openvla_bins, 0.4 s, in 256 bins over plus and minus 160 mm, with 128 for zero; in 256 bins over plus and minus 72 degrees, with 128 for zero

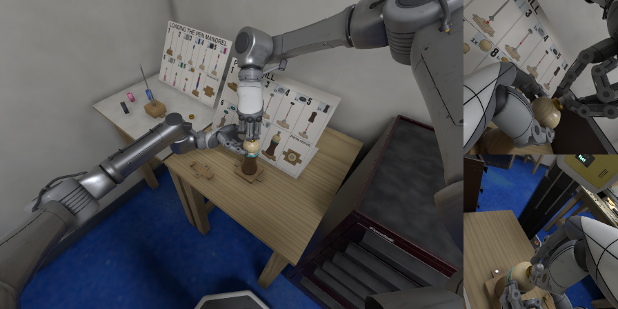R 62 -62 612, 1 65 76, -9 76 -64, 10, tips 16 34 134, 26 60 136, 6 60 135, -11 45 63. L 58 -31 657, 81 46 -36, -58 62 -53, 47, tips 13 -19 134, 26 -82 135, 7 -82 135, -11 -47 60. Base. Camera 625, 0 -65 -76

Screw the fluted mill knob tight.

128 127 129 128 182 192 0 128 128 128 128 128 128 128 128 128 128 129 127 129 128 128 128 128 128 79 128 128 128 128 128 128 128 128 128 128 128 128 128 128 128
